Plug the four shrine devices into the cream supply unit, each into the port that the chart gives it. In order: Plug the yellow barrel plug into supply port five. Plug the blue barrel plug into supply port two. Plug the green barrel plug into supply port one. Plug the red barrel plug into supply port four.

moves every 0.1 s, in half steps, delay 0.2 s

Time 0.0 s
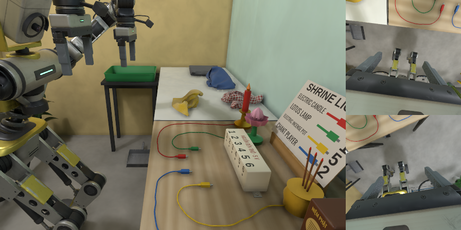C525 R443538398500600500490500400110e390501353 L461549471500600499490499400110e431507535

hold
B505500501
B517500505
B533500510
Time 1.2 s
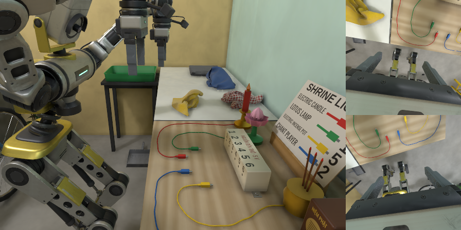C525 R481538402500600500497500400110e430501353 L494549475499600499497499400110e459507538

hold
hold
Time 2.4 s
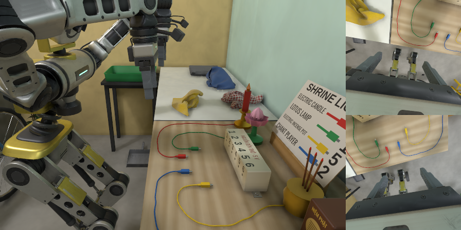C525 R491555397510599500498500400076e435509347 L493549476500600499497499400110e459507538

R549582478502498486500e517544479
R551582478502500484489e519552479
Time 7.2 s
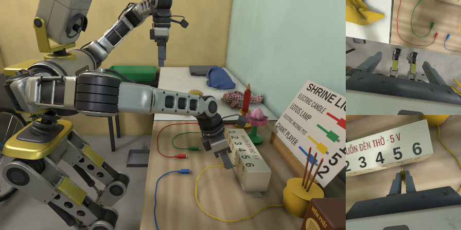C525 R549613397542591501503500400012e467542359 L493549476500600499497499400110e459507538

R504500499
R508502499
R510502499
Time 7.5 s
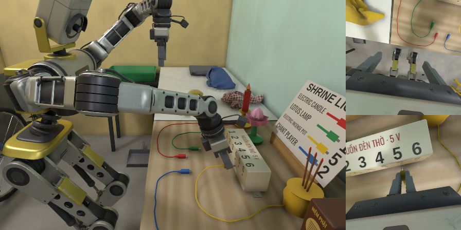C525 R549613397542591501503500400012e467542359 L493549476500600499497499400110e459507538

R510500500
R510500500
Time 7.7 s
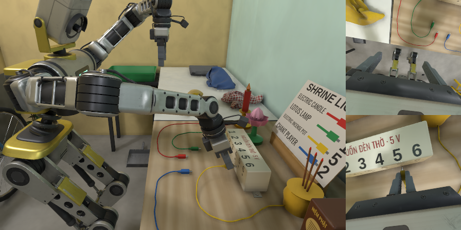C525 R550613397542591501503500400012e468542360 L493549476500600499497499400110e459507538

R512500500
R512500500
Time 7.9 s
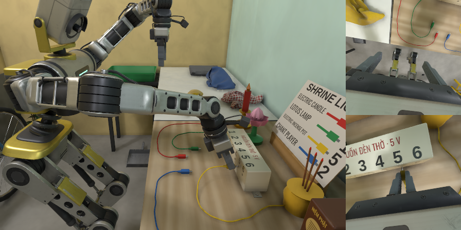C525 R551613397542591501503500400012e468542360 L493549476500600499497499400110e459507538

R514500500
R518500499
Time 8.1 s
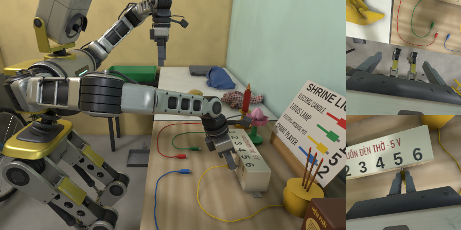C525 R552613397542591501503500400012e469543361 L493549476500600499497499400110e459507538

R520500499
R522500501
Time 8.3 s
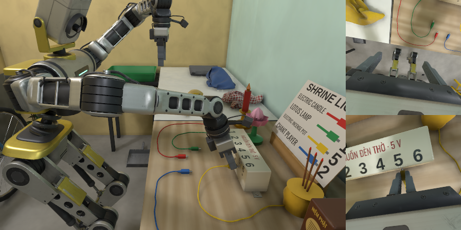C525 R552613397541591501503500400012e469543362 L493549476500600499497499400110e459507538

R518500499
R516500500
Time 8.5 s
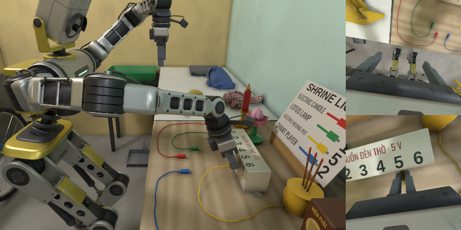C525 R553613397541591501503500400012e470544363 L493549476500600499497499400110e459507538

R514500500
R508500499
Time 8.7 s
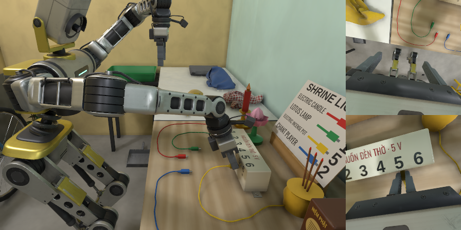C525 R553613397540591501503500400012e470544363 L493549476500600499497499400110e459507538

R504500499
R500500500
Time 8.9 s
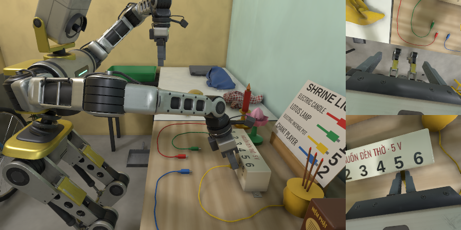C525 R553613397541591501503500400012e470544363 L493549476500600499497499400110e459507538

R498500500
hold
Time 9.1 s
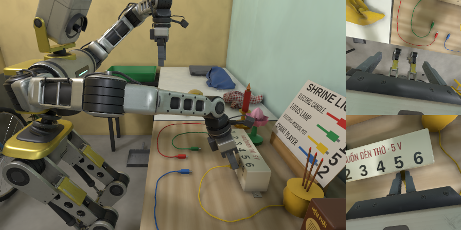C525 R553613397542591501503500400012e470544363 L493549476500600499497499400110e459507538

hold
R498500500500500500520
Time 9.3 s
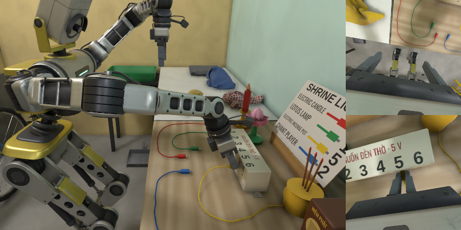C525 R553613397542591501503500400012e470543362 L494549476500600499497499400110e459507538

hold
hold
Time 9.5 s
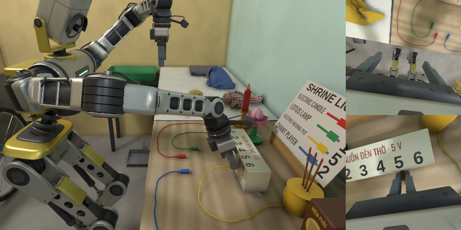C525 R553613397542591501503500400014e470543362 L494549476500600499497499400110e459507538

hold
R498496500
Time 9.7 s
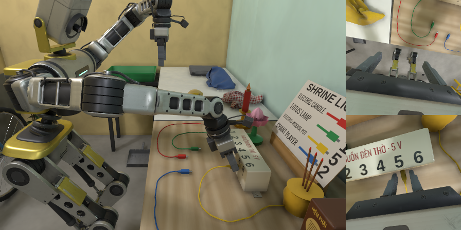C525 R553613397542591501503500400032e469543362 L493549476500600499497499400110e459507538

R494484499
R484472498
R462470502
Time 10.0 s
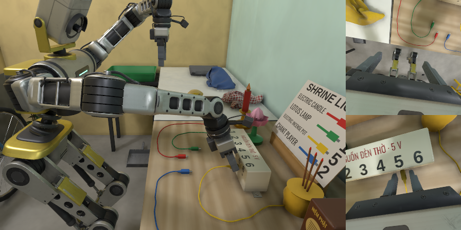C525 R553612397542591501503500400032e469543362 L493549476500600499497499400110e459507538

R442478503
R424494505
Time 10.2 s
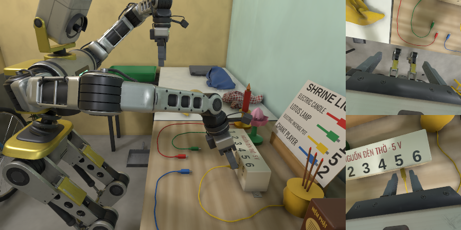C525 R551609397543590501503500400032e468541360 L493549476500600499497499400110e459507538

R412508507
R406512506e464486463
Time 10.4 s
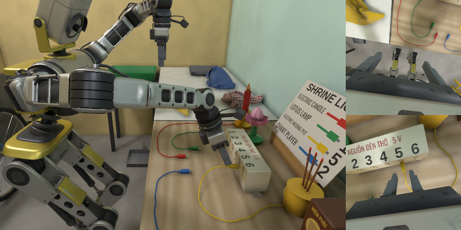C525 R545607397543590501503500400032e465539356 L493549476500600499497499400110e459507538

R408512506
R412514507
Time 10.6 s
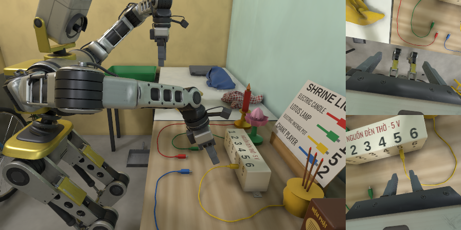C525 R535607398543590501503500400032e460537351 L493549476500600499497499400110e459507538

R422514506
R442508505
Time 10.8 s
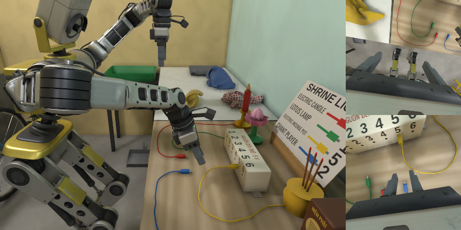C525 R525609399543590501503500400032e456536347 L493549476500600499497499400110e459507538

R464504503
R484504502
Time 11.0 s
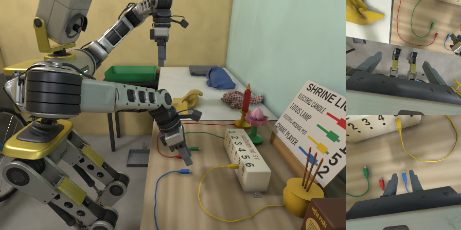C525 R518610400543590501503500400032e453536344 L493549476500600499497499400110e459507538

hold
hold
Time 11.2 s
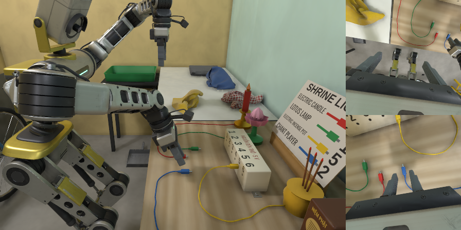C525 R512610400543590501503500400032e451536343 L493549476500600499497499400110e459507538

hold
R506510499
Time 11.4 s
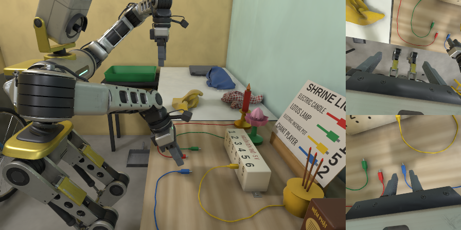C525 R511611400543590501503500400032e451536343 L493549476500600499497499400110e459507538

R512522500498502502500
R516534502
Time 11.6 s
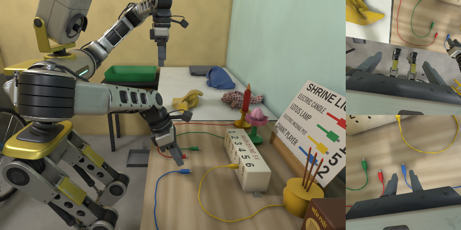C525 R511611400543590501503500400032e451536343 L493549476500600499497499400110e459507538

R516538502
R512534500e514510510
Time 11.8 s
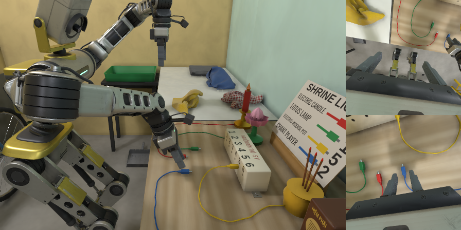C525 R513614401542591500502499400032e453537344 L493549476500600499497499400110e459507538

R506528499e509506507
R502514500
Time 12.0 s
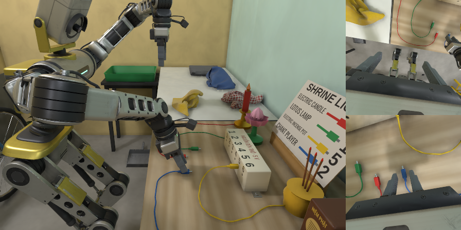C525 R515618401541591500502499400032e455539345 L493549476500600499497499400110e459507538

hold
hold
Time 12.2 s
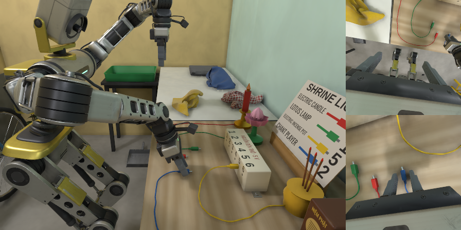C525 R515621400542591500502499400032e456540346 L493549476500600499497499400110e459507538

R500500500500500500468
hold
hold
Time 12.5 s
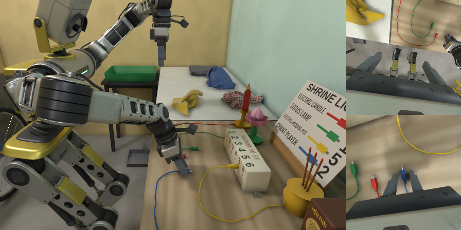C525 R515621401542591500502499400032e456540346 L493549476500600499497499400110e459507538

hold
hold
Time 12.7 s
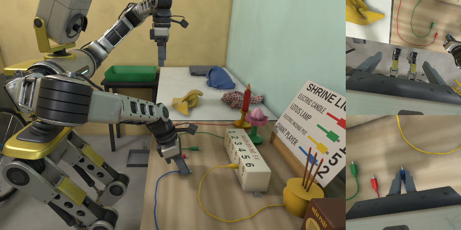C525 R515621400542591500502499400012e456540346 L493549476500600499497499400110e459507538

hold
R505484503
R511468508
R523460521
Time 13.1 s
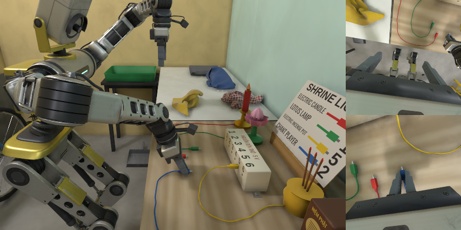C525 R515621401542591500502499400012e456540346 L493549476500600499497499400110e459507538

R537460533
R556474548
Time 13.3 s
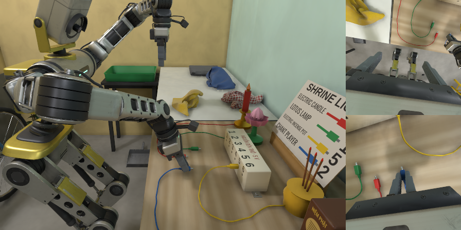C525 R516619401542591500502500400012e456539346 L493549476500600499497499400110e459507538

R570492562
R573500568502500500500
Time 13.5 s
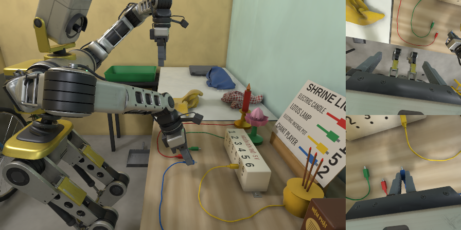C525 R519614404542591500502499400012e459537350 L493549476500600499497499400110e459507538

R573500566
R570500560
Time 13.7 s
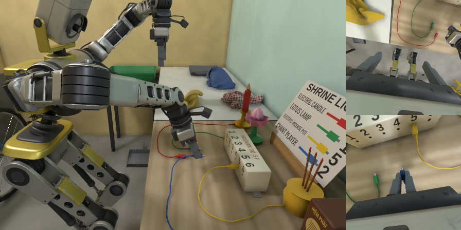C525 R528612412541591500502499400012e465537357 L493549476500600499497499400110e459507538

R563502553
R549502533
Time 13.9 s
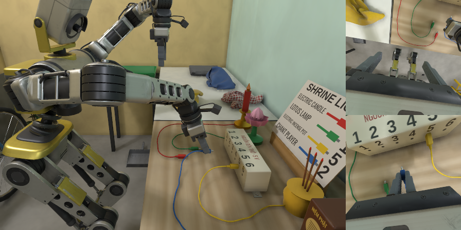C525 R536612419541591501501500400012e470539366 L493549476500600499497499400110e459507538

R537502515
R519500503
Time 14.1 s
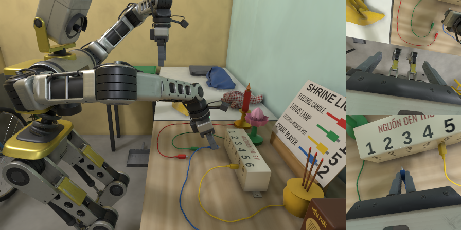C525 R543612425541591501502500400012e474541374 L493549476500600499497499400110e459507538

R506500499
hold
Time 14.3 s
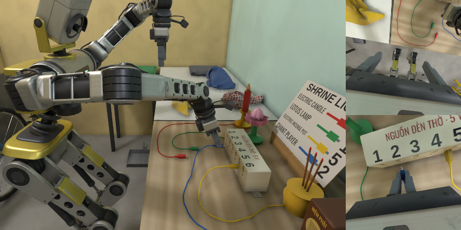C525 R547613427541591501502500400012e476543377 L493549476500600499497499400110e459507538

hold
hold
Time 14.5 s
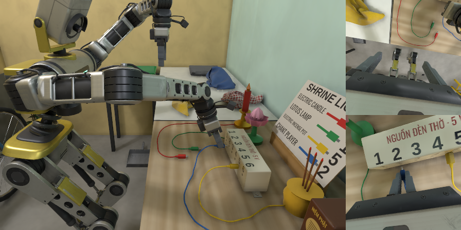C525 R548613427542591501502500400012e476543378 L493549476500600499497499400110e459507538

R504502501
R509502503
R510500502
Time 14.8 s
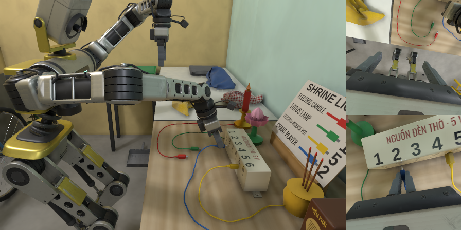C525 R548613427542591501502500400012e476543378 L493549476500600499497499400110e459507538

R510498500
R510500500
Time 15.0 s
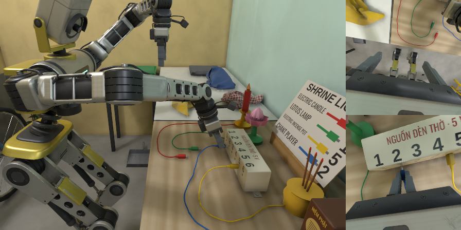C525 R549613427542591501501500400012e476543378 L493549476500600499497499400110e459507538

R512500500
R514500500
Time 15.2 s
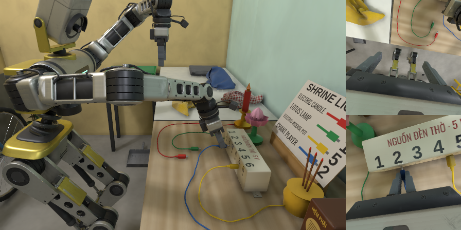C525 R550613427541591501502500400012e477544379 L493549476500600499497499400110e459507538

R518500501
R520500501
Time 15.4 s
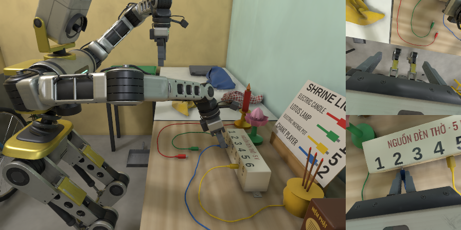C525 R551613427541591501501500400012e477544380 L493549476500600499497499400110e459507538

R522500501501498496500
R518500499
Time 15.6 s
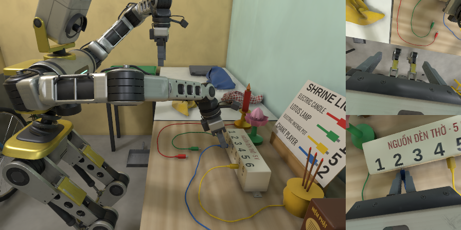C525 R551613427540592501501500400012e477545381 L493549476500600499497499400110e459507538

hold
R514500500
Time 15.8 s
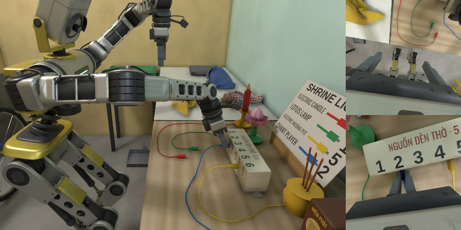C525 R552613427540592501502500400012e477545381 L493549476500600499497499400110e459507538

R510500500
R506500499
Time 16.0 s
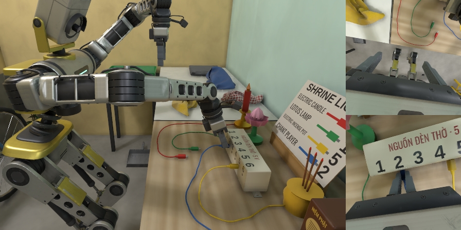C525 R552613427540592501502500400012e477545381 L493549475500600499497499400110e459507538

R500500500
hold
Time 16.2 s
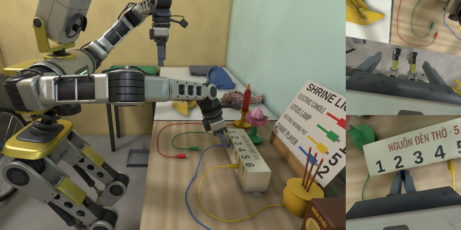C525 R552613427540592501502500400012e477545381 L493549476500600499497499400110e459507538

R500500500
hold
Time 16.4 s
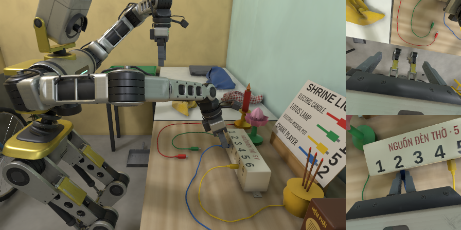C525 R552613427541591501502500400012e477545380 L493549476500600499497499400110e459507538

hold
R500500500500500500520
hold
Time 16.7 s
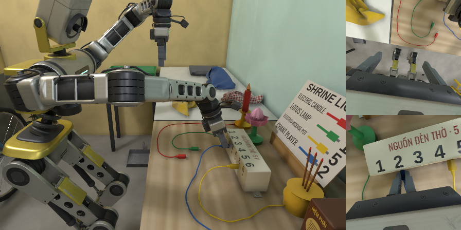C525 R552613427542591501502501400012e477545380 L493549476500600499497499400110e459507538

hold
hold
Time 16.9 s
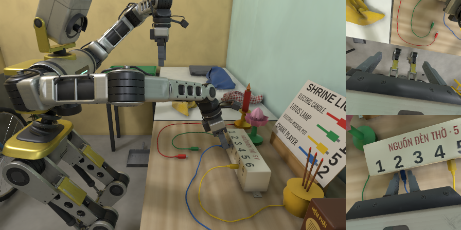C525 R552613427542591501502501400032e477545380 L493549476500600499497499400110e459507538

R498498500
R492486501e498480500
R484474500e493470491
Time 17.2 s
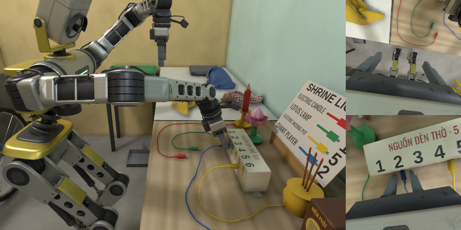C525 R552613427542591501502501400032e477545380 L493549476500600499497499400110e459507538

R466470505e489472479
R447478510500502500500
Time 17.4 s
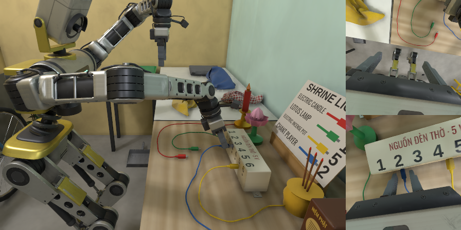C525 R551611427542591501502500400032e477543380 L493549476500600499497499400110e459507538

R428494517500504500500
R416510523
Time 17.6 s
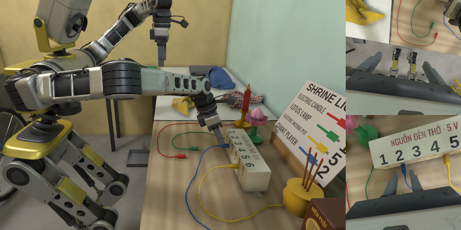C525 R546608428542591501502501400032e476540378 L493549476500600499497499400110e459507538

R419516524498502500500
R426516521498504500500
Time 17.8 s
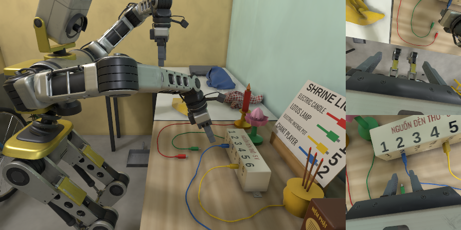C525 R538608430542591501501501400032e474537375 L493549476500600499497499400110e459507538

R444512517
R463508510
